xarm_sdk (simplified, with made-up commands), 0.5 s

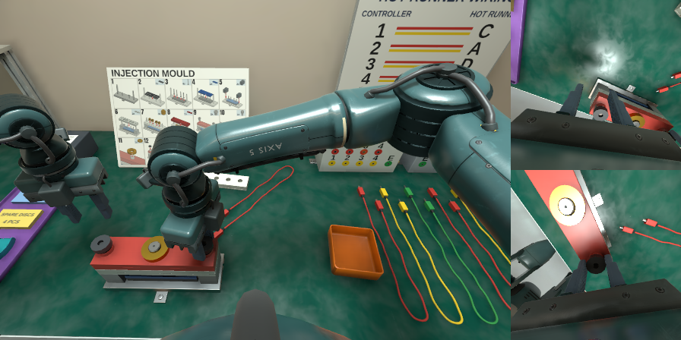R 345 96 125, 0 -1 -100, 97 -23 0, 33. L 400 322 143, 0 1 -100, 19 -98 -1, 46. Base. Head 0 43. Camera 112 0 527, 73 0 -68, 0 -100 0
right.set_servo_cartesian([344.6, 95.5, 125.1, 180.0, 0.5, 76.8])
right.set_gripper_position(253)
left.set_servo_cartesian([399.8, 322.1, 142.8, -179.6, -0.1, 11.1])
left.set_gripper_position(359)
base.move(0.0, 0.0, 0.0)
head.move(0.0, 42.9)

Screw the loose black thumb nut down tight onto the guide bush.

right.set_servo_cartesian([345.5, 95.4, 125.3, 179.5, 0.2, 46.1])
right.set_gripper_position(9)
left.set_servo_cartesian([400.0, 322.1, 142.7, -179.6, -0.2, 11.1])
base.move(0.1, -0.1, 0.0)
